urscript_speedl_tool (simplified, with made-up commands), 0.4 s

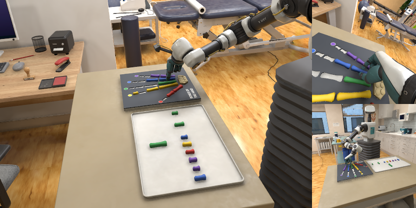R 23 625 1263, -26 97 1, 4 0 100, 1, tips 16 35 124, 16 58 126, 7 44 66, -10 42 58, -22 41 53. Base. Camera 1458, -3 52 85, 100 6 0

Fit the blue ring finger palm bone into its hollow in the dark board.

speedl(in_tool([0.000, 0.000, 0.000, 0.00, 0.00, 0.00]), a=5)
rq_move(224)
set_thumb([0.000, -0.023, 0.000])
set_index([-0.001, 0.021, 0.000])
set_middle([0.000, 0.000, 0.005])
set_ring([0.000, -0.003, 0.006])
set_little([0.000, -0.003, 0.005])
set_base([0.000, 0.000, 0.000])
